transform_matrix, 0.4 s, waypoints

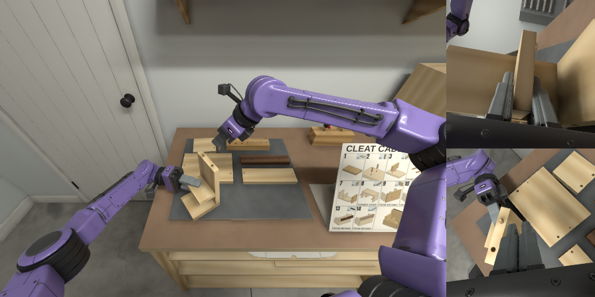R 529 -118 261, 37 43 -82, 70 -71 -6, 6. L 508 -34 89, -55 -84 0, 0 0 -100, 22. Base. Head -15 43. Camera 130 -22 612, 71 -20 -68, -27 -96 0
right matrix: 0.609 0.701 0.373 0.529 0.552 -0.711 0.435 -0.118 0.570 -0.059 -0.820 0.261; gripper: 0.006
left matrix: -0.836 0.003 -0.549 0.508 0.549 0.002 -0.836 -0.034 -0.002 -1.000 -0.003 0.089; gripper: 0.022
base: 0.000 0.000 0.000
head: -0.270 0.750

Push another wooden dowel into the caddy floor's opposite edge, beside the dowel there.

right matrix: 0.474 0.816 0.329 0.482 0.674 -0.578 0.461 -0.081 0.566 0.003 -0.824 0.254; gripper: 0.000
left matrix: -0.836 0.002 -0.549 0.508 0.549 0.006 -0.836 -0.034 0.001 -1.000 -0.006 0.089; gripper: 0.000
